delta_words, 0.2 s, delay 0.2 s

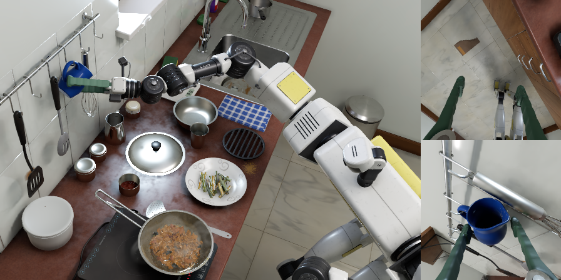R -314 1009 1180, -98 -10 -16, -17 78 60, 96. L 327 1266 499, 5 100 2, -40 0 91, 124. Camera 2298, 8 71 70, 99 -12 0

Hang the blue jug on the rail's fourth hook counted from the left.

R right 14 down 2 away 3 tipaway 0 L right 0
